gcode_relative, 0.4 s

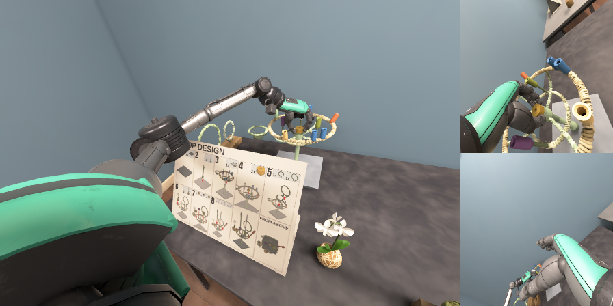R 471 -223 535, 12 99 4, 99 -12 -5, 96, tips 15 -12 123, 21 106 124, 4 106 125, -13 107 122, -28 104 102. L 681 333 201, 25 -3 -97, -66 72 -19, 22, tips 17 -28 124, 24 -64 125, 6 -66 125, -10 -42 57, -22 -42 51. Base. Head 48 28. Camera 152 68 521, 48 66 -57, 73 -67 -15

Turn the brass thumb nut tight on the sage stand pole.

T2 G91 G1 X0.0 Y0.0 Z0.0 A0.0 B0.0 C0.2 S7.7
T2 M100 (thumb) 0.0 7.6 2.3
T2 M100 (index) 0.8 -1.5 0.8
T2 M100 (middle) 0.1 -3.5 1.3
T2 M100 (ring) -0.1 -1.0 -1.0
